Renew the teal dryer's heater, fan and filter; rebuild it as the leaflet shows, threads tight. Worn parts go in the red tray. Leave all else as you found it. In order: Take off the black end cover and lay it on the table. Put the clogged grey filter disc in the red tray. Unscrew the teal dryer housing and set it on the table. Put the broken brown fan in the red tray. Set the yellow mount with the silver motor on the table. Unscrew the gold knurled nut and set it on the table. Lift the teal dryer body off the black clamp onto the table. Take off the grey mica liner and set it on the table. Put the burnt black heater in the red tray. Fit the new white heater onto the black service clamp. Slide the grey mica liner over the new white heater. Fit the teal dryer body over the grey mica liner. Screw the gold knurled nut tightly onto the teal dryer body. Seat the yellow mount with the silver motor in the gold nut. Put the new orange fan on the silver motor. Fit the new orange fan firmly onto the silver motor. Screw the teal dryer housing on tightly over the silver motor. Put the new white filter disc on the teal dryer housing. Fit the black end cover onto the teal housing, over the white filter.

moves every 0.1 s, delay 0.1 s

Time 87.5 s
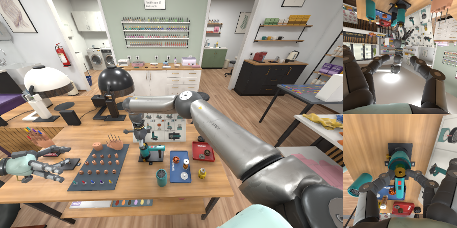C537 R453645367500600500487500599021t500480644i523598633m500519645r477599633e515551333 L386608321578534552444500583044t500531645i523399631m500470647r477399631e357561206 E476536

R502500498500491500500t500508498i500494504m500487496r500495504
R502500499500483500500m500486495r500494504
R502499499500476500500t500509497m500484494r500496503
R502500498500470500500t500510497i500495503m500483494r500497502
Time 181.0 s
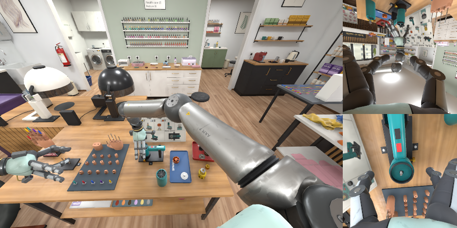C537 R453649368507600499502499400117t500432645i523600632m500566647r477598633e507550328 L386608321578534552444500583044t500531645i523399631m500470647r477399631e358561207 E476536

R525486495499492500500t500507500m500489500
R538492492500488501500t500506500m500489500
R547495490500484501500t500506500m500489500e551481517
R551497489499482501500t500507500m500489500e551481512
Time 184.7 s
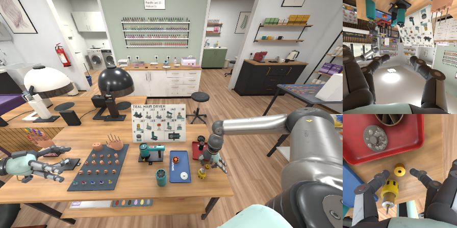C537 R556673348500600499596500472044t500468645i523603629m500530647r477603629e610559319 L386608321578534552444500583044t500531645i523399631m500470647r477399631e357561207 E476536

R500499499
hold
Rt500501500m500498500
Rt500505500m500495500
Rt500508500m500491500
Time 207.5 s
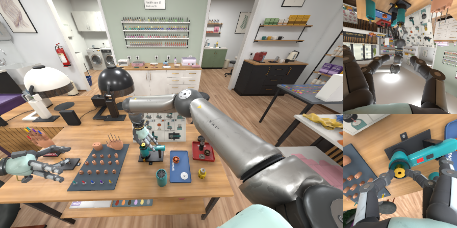C537 R453645367500600500593500463020t500480644i523585642m500517646r477585642e515550333 L386608321578534552444500583044t500531645i523399631m500470647r477399631e357561206 E476536

R501499498501556499500e494501498
R501499499501555500500i500496502e496503498
R501499499500556500500e495503498
R502499499500557500500e496501499
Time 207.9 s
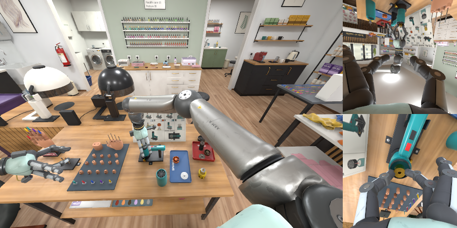C537 R453644367500600500545500411020t500480644i523581643m500517646r477585642e515550333 L386607321578534552444500583044t500531645i523399631m500470647r477399631e357560206 E476536

R501499499501556500500e496500498
R501499499501556500500e496502497
R501499499501556500500e496502499
R502499499500555500500e496500498
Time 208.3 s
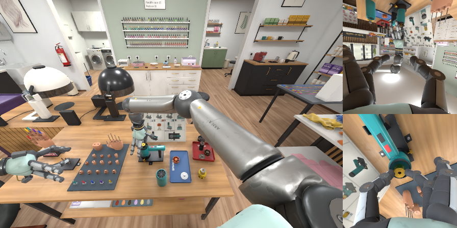C537 R452645367500600500453500412020t500480644i523578645m500517646r477585642e515550333 L386608321578534552444500583044t500531645i523399631m500470647r477399631e357561206 E476536

R502499499500555500500
R501499499501556500500e497506499
R502499499501556500500e497501499
R502499499501556500500e496499498
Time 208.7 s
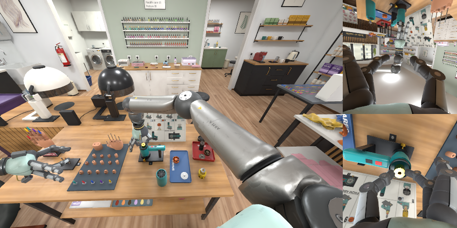C537 R452645367500600500403500475020t500480644i523578645m500517646r477586642e515551333 L386608321578534552444500583044t500531645i523399631m500470647r477399631e357561206 E476536

R502499499500555500500e496501499
R502499499500556500500e496504498
R502499499501557500500e496501498
R502499499501556500500
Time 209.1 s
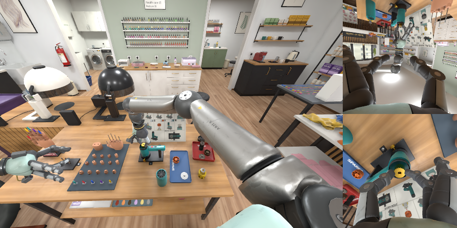C537 R453645367500600500417500556020t500480644i523578645m500517646r477586642e515551333 L386608321578534552444500583044t500531645i523399631m500470647r477399631e357561207 E476536

R502499499501556500500
R502499499500553500500
R502499499500534500500
hold
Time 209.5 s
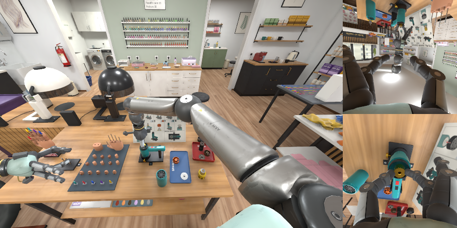C537 R453646367500600500485500599020t500480644i523578645m500517646r477586642e515556333 L386609321578534552444501583044t500531645i523399631m500470647r477399631e357561207 E476536

hold
R502499499500500500500
Rt500510497m500485495r500502499
Rt500503499m500495499r500501500
R501499499500499500500t500499500m500501500
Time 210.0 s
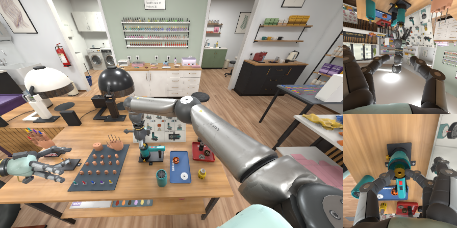C537 R453646367500600500495500600020t500480644i523578645m500517646r477586642e515556333 L386609321578534552444500583044t500531645i523399631m500470647r477399631e357561207 E476536

R501500499
R501500499500498500500t500499500e496497498
R502499499500492500500m500501500r500501500e496493498 Le501501503
R502497499500484500500t500497500i500502499m500503500r500502499
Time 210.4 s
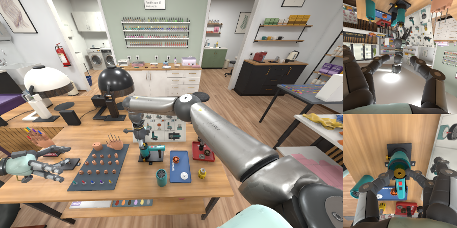C537 R452644367500600500491500600023t500479644i523578645m500519646r477585643e515553333 L386607321578534552444500583044t500531645i523399631m500470647r477399631e357560207 E476536

R501498499500475501500t500496500m500504500
R502501498499469501500t500496500
R502498499499463500500t500498500i500509495r500506496
R501499499500458500500i500513492m500502500r500508494
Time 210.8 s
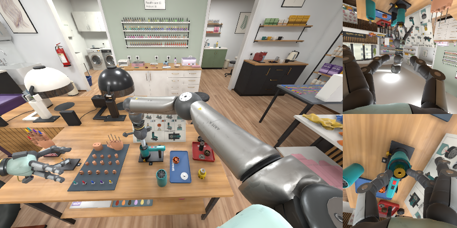C537 R453646367500600500454500589031t500475645i523579644m500523646r477587641e515552333 L386609321578534552444500583044t500531645i523399631m500470647r477399631e357561207 E476536

R501499498500451501500i500514492r500507495e495488496
R502499499500447500500i500512492
R502499499500444500500i500509493r500510492
R502499499499444500500i500507494
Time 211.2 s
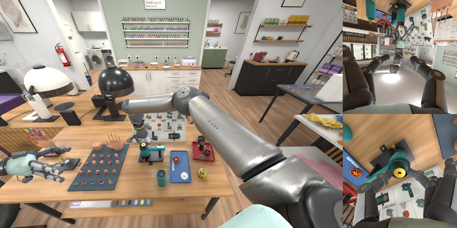C537 R452645367500600501406500533032t500474645i523595635m500524646r477593637e514547332 L386608321578534552444500583044t500531645i523399631m500470647r477399631e357560207 E476536

R502499499499445500500i500505496
R501499499499444501500i500504497r500504496e497499499
R502499499500444501500e498505500
R503500500500444500500r500502498e497503499
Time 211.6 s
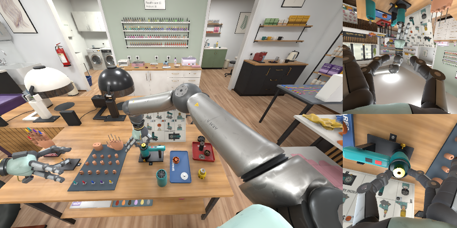C537 R452646367500600500412500452032t500474645i523602630m500524646r477600631e513544331 L386609321578534552444500583044t500531645i523399631m500470647r477399631e358561207 E476536

R502499499499445500500t500499500r500504496e497503499
R501498499499444500500r500504496e497502499
R502499499500444500500e497502499
R501499498500444500500e497502499
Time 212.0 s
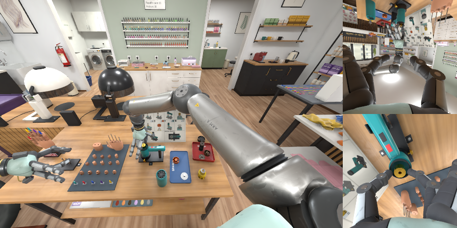C537 R453646367500600500477500403033t500474645i523602629m500524646r477599632e513544331 L386609321578534552444500583044t500531645i523399631m500470647r477399631e357561207 E476536

R502499499499444500500e497502499
R502499499499444500500e497503499
R501499500500444500500e497502499
R502500499500444500500e497503499
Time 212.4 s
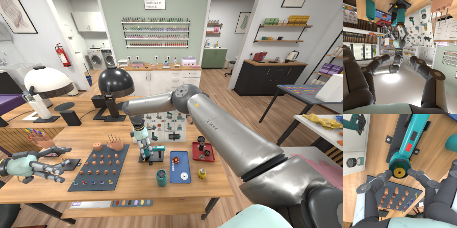C537 R453646367500600500557500418033t500474645i523602629m500524646r477599633e513545331 L386609321578534552444500583044t500531645i523399631m500470647r477399631e357561207 E476536

R502499499499443500500
R502499499499444500500e496501498
R501498500500445501500e499504500
R502500499499444501500e497505499
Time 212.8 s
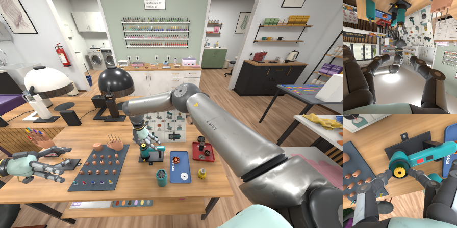C537 R453646367501600500599499487033t500474645i523602629m500524646r477599633e513544331 L386609321578534552444500583044t500531645i523399631m500470647r477399631e358561207 E476536

R502499500499443500500e497502499
R501499499500448500500e497502499
R501499499500467500500
hold
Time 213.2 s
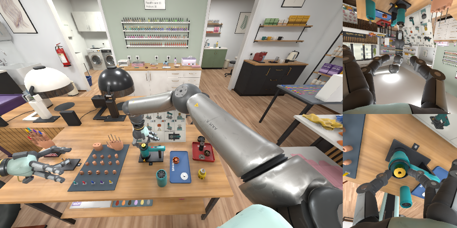C537 R453646367501600500579500561033t500474645i523602629m500524646r477599633e513544331 L386609321578534552444500583044t500531645i523399631m500470647r477399631e357561207 E476536

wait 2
Rt500503500m500497500
Rt500506500m500494500
Rt500509500m500491500
Rt500508500
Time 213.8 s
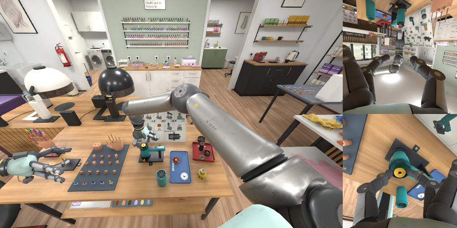C537 R453646367501600500577500564029t500476645i523602629m500522646r477599633e512544331 L386609321578534552444500583044t500531645i523399631m500470647r477399631e357561207 E476536

Rt500502499i500499501m500495498r500503497
Rt500506497i500494505m500488495r500501499
Rt500511495m500480491r500497502
Rt500512495i500494505m500481492r500495504
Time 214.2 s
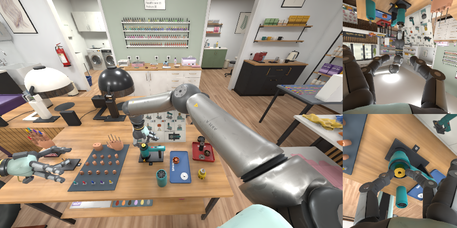C537 R453646367501600500577499564021t500479644i523599632m500518646r477597634e512544331 L386609321578534552444500583044t500531645i523399631m500470647r477399631e357561207 E476536

R502499499500504501500t500513495i500494505m500480492r500495504
R502499499500513501500i500493505r500497502
R502499499500521500500t500512496i500493505r500498501
R501499499500528500500i500493504r500498501
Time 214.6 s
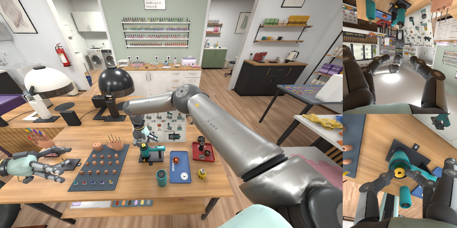C537 R453646367500600500585500553020t500480644i523592638m500517646r477590639e513545331 L386609321578534552444500583044t500531645i523399631m500470647r477399631e357561207 E476536

R501499499501534500500i500493504r500497502
R501499499501540500500i500494503r500495503
R501499499500545500500i500494503
R502499499500551500500i500494503r500498501
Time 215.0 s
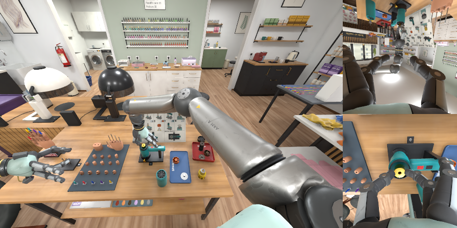C537 R453646367500600500600500501020t500480644i523584642m500517646r477586641e514548332 L386609321578534552444500583044t500531645i523399631m500470647r477399631e357561207 E476536

R502499499501554499500i500495503r500498501e496510500
R502499499501556499500e495505499
R501499499500556500500e495502498
R502499499500556500500i500499500r500498501e496503499
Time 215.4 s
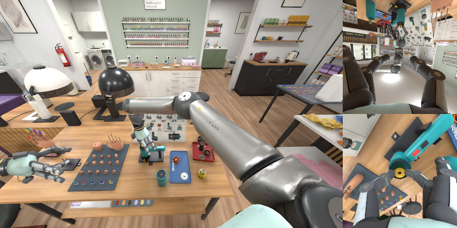C537 R453646367501600500577500436020t500480644i523579645m500517646r477584643e515552333 L386609321578534552444501583044t500531645i523399631m500470647r477399631e357561207 E476536

R502499499501556500500e497502498
R502499499501556500500e497501499
R502499499501556500500i500499500r500498501e496501498 Le501502503
R502500499500556500500e496502498
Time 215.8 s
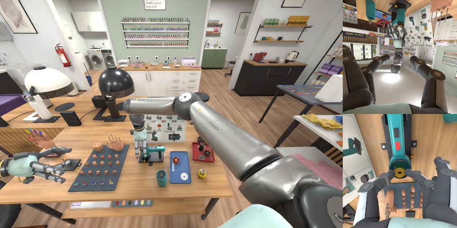C537 R453648367500600500494500400020t500480644i523578645m500517646r477583643e515554333 L386610321578534552444500583044t500531645i523399631m500470647r477399631e358562207 E476536

R502499499500557500500e497502499
R502499499500556500500e497501499
R502499499501556500500e497501498
R502500499501556500500e496502499
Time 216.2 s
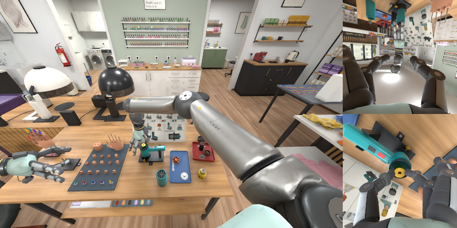C537 R453646367500600500428500430020t500480644i523577645m500517646r477581644e515551333 L386609321578534552444500583044t500531645i523399631m500470647r477399631e358561207 E476536

R502500499500556500500e495504498 Le500500503
R502500499500556500500e496504499
R502499499501557500500e497503499
R502499499501556500500e495500498 Le500500503
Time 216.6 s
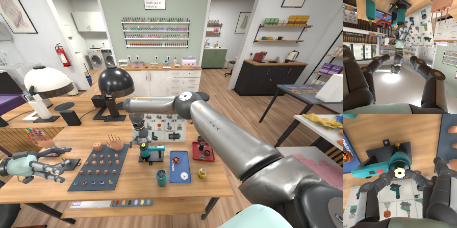C537 R453646367500600500402500518020t500480644i523577645m500517646r477581644e515552333 L386609321578534552444500583044t500531645i523399631m500470647r477399631e358561207 E476536

R502500499500555500500e495502498
R502499499500555500500e496505499
R502499499500557500500
R502499499501557500500
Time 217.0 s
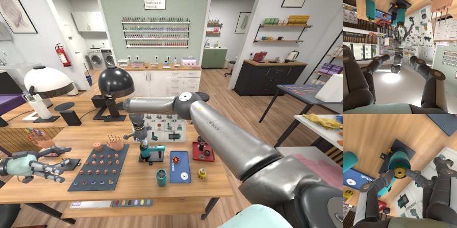C537 R453646367500600500447500585020t500480644i523577645m500517646r477581644e515552333 L386609321578534552444500583044t500531645i523399631m500470647r477399631e358561207 E476536

R502500499501544500500e497508498
R502500498500520500500
R502499498500505500500
hold
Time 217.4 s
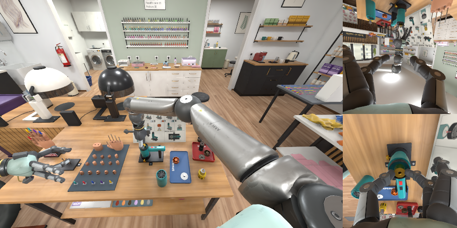C537 R453646367500600500495500600020t500480644i523577645m500517646r477581644e515555333 L386609321578534552444500583044t500531645i523399631m500470647r477399631e357561207 E476536

hold
R502500499500499500500t500506498m500490497
Rt500501500m500499500
R502500499500499500500t500499500m500501500
R502500500500498500500
